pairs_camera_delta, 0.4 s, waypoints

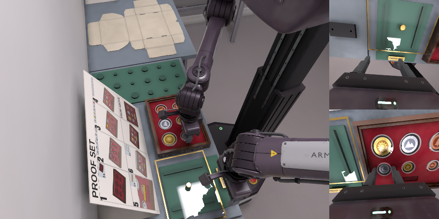R 81 91 901, 1 59 81, -23 -79 57, 41. L 181 231 723, 1 58 81, -23 -79 57, 81. Base. Camera 822, -1 -58 -81

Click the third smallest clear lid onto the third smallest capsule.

R: position x=+0 y=-1 z=-2 rotation rx=+0.3 ry=-0.1 rz=-0.5 grip=-10 | L: position x=-1 y=+1 z=-1 | base forward=+0 left=+1 turn_left=+0.0
